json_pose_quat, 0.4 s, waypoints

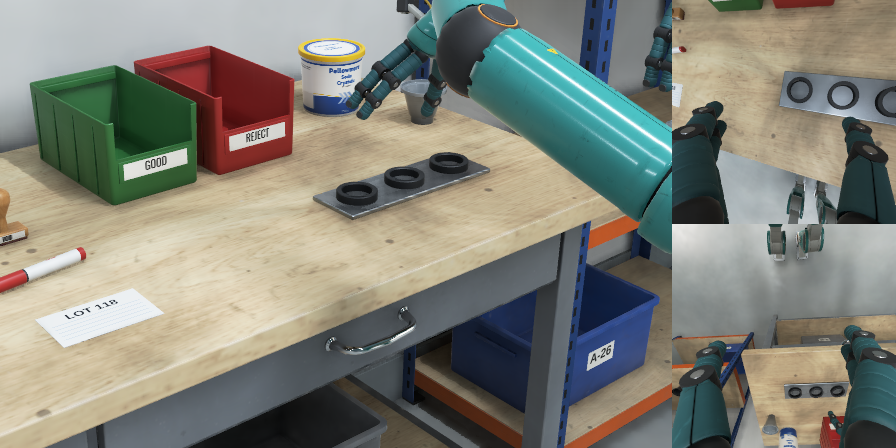R 364 -75 255, 0 0 -100, 0 100 0, 126, tips 0 -75 146, 12 74 147, -12 74 147. L 677 129 162, 37 29 -88, 12 -96 -27, 126, tips 0 75 145, 12 -74 147, -12 -74 147. Camera -366 1110 659, 69 -58 -43, -64 -77 1
{"right": {"position": [0.364, -0.075, 0.255], "rotation": [0.000, 0.000, 1.000, 0.000], "gripper": 0.126, "thumb": [0.000, -0.075, 0.146], "index": [0.012, 0.074, 0.147], "middle": [-0.012, 0.074, 0.147]}, "left": {"position": [0.677, 0.129, 0.162], "rotation": [0.145, -0.969, -0.033, -0.197], "gripper": 0.126, "thumb": [0.000, 0.075, 0.145], "index": [0.012, -0.074, 0.147], "middle": [-0.012, -0.074, 0.147]}}

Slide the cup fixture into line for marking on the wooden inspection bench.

{"done": true}
